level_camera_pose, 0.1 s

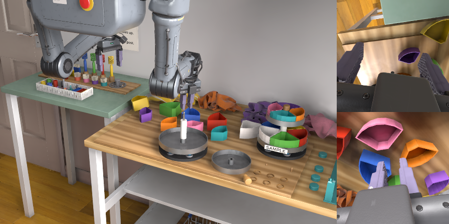R 82 701 1636, -6 99 12, -91 -1 -41, 24. L -256 572 1779, 0 100 0, 73 0 69, 94. Base. Camera 830, 0 41 91, 100 -1 0
R520675659494599512409499459024 L436643695500600500573500569094 B500500500

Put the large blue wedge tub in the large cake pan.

R529680668495599516405500469024
